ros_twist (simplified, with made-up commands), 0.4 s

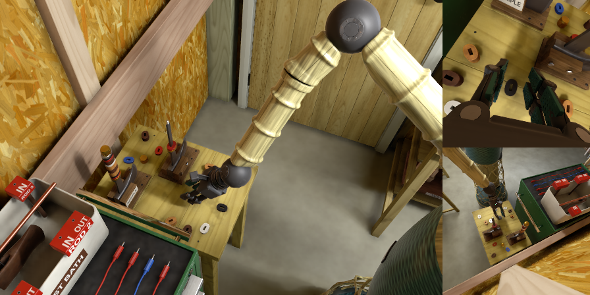R 758 107 56, 55 25 -79, 42 -91 0, 40. Camera 285 526 1215, 36 -43 -82, -76 -65 0

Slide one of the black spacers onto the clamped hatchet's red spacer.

twist: {linear: {x: -0.001, y: 0.003, z: -0.017}, angular: {x: 0.00, y: 0.00, z: 0.00}}
gripper: {position: 0.040}
